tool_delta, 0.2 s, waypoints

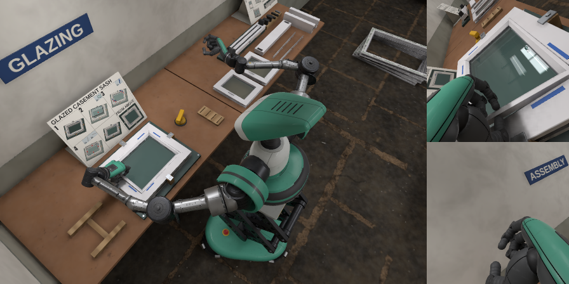R -11 868 1126, -96 23 15, 6 -37 93, 11, tips 17 29 107, 17 66 108, 6 44 74, -10 40 66, -21 39 59. L -369 1200 566, 0 100 9, -57 7 -82, 3, tips 18 -33 106, 20 -59 108, 7 -45 63, -10 -43 56, -22 -42 51. Base. Camera 1263, 4 84 54, 100 -5 0

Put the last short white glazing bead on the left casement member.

R500500500500500500501t500500499i500500500m500500500r500500499l500500500 L502501500500500500499t500501500i500500500m500500500r500500500l500500500 B500500500
